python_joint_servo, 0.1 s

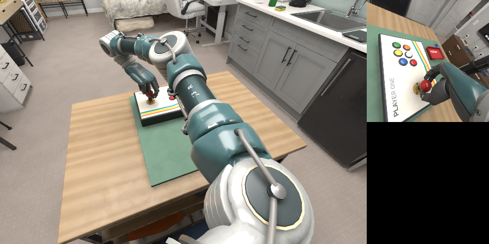R joints 98 41 -121 38 104 -115 163, 540 -468 115, 0 0 -100, -99 -16 0, 34, tips 15 22 125, 24 71 126, 6 72 125, -10 40 66, -22 40 59. Torso joints 670. Head -56 47. Camera 98 -71 556, 37 -56 -74, -83 -55 0
arm.servo_j([1.716, 0.719, -2.119, 0.668, 1.815, -2.004, 2.839])
arm.gripper.move(0.034)
arm.move_thumb(0.015, 0.022, 0.125)
arm.move_index(0.024, 0.071, 0.126)
arm.move_middle(0.006, 0.072, 0.125)
arm.move_ring(-0.010, 0.040, 0.066)
arm.move_little(-0.022, 0.040, 0.059)
torso.move(0.670)
head.move(-0.985, 0.824)

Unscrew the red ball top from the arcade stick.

arm.servo_j([1.716, 0.720, -2.120, 0.669, 1.814, -2.003, 2.838])
arm.gripper.move(0.025)
arm.move_thumb(0.015, 0.027, 0.125)
arm.move_index(0.024, 0.065, 0.126)
arm.move_middle(0.006, 0.067, 0.125)
arm.move_ring(-0.010, 0.040, 0.065)
arm.move_little(-0.022, 0.039, 0.059)
